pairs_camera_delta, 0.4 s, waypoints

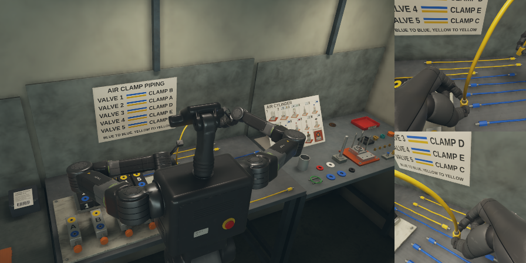R 34 30 1720, -54 84 9, -58 -44 68, 2, tips 15 35 124, 16 58 126, 7 45 62, -10 43 55, -22 42 50. L -98 158 1534, 46 51 73, 58 44 -68, 2, tips 15 -35 124, 16 -58 126, 7 -45 62, -10 -43 56, -22 -42 51. Base. Camera 1110, 5 -85 -52

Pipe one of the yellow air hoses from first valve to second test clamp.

R: position x=+0 y=+0 z=+0 grip=-2 thumb thumb_x=+1 thumb_y=+15 thumb_z=-5 index index_x=+3 index_y=-15 index_z=-5 middle middle_x=+0 middle_y=+0 middle_z=-1 ring ring_x=+0 ring_y=+0 ring_z=+0 little little_x=+1 little_y=-1 little_z=+1 | L: position x=+0 y=+0 z=+0 grip=-2 thumb thumb_x=+1 thumb_y=-17 thumb_z=-6 index index_x=+2 index_y=+17 index_z=-6 middle middle_x=+0 middle_y=+0 middle_z=+0 ring ring_x=+0 ring_y=+0 ring_z=+0 little little_x=+1 little_y=+1 little_z=+1 | base forward=+1 left=+3 turn_left=+2.4
